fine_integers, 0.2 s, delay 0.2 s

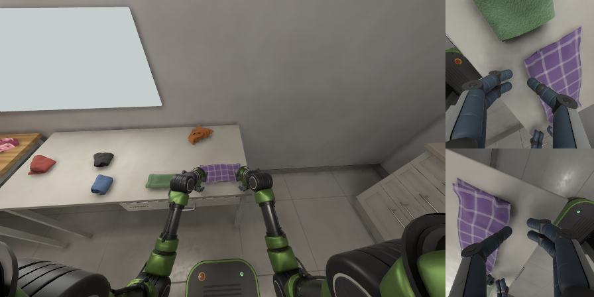R 523 -119 838, 21 10 -97, -87 -43 -23, 24, tips 0 -21 145, 12 20 146, -12 20 146. L 528 85 838, 21 -11 -97, 85 -46 24, 24, tips 0 21 146, 12 -20 147, -12 -20 147. Base. Head -3 49. Camera 111 -4 1600, 66 -3 -75, -5 -100 0
52328,-11909,83766,-24950,15452,-1837,2413,0,-2139,14533,1151,1998,14631,-1151,1970,14637,52767,8517,83805,25211,14975,1795,2420,0,2123,14573,1152,-2011,14689,-1151,-2003,14671,0,0,0,-495,8492

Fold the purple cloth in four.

52050,-12423,86537,-25184,15571,-1604,2483,0,-2194,14538,1151,2047,14649,-1151,2009,14668,52577,9047,86601,25465,15118,1559,2481,0,2169,14559,1151,-2070,14685,-1152,-2017,14677,-6,15,0,-513,8511
